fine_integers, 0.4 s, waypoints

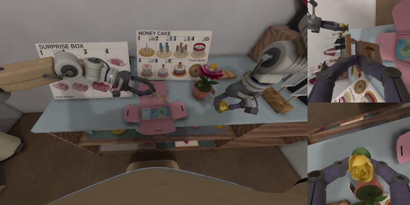R 324 -306 985, 14 -2 -99, 32 95 3, 16, tips 0 -16 145, 0 16 146. L 398 -13 1021, -18 -91 -36, -1 37 -93, 0, tips 0 3 145, 0 -8 147. Base. Head -3 53. Camera 98 -5 1337, 60 -4 -80, -6 -100 0
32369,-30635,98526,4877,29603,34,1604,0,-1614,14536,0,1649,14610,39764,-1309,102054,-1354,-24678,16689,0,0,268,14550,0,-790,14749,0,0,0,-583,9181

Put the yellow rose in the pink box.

32340,-30682,98524,4879,29605,45,145,0,-1274,14435,0,1020,14434,39878,-2699,96305,-2433,-23691,15846,0,0,-2367,12846,0,3177,11919,3,3,-1,-588,9181
